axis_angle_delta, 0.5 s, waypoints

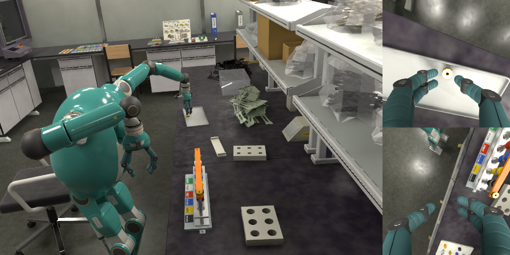R 360 -398 1101, 0 0 -100, 85 53 0, 42, tips 0 -30 146, 12 29 146, -12 29 147. L 269 761 844, 0 -1 -100, -47 88 -1, 31, tips 0 24 145, 12 -24 147, -12 -23 146. Base. Camera 764 -1328 1702, -20 89 -42, 98 19 -8

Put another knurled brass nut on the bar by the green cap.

right position: 0.0 0.0 0.0; rotation: 0.06 0.95 0.31 0.1; gripper: 4.1; thumb: 0.0 0.1 0.0; index: 0.0 0.0 0.0; middle: 0.0 0.0 0.0
left position: -0.2 0.5 -2.5; rotation: 0.46 0.61 0.64 0.8; gripper: 3.0; thumb: 0.0 -0.1 0.0; index: 0.0 0.0 0.0; middle: 0.0 0.0 0.0
base: 0.0 0.0 0.0
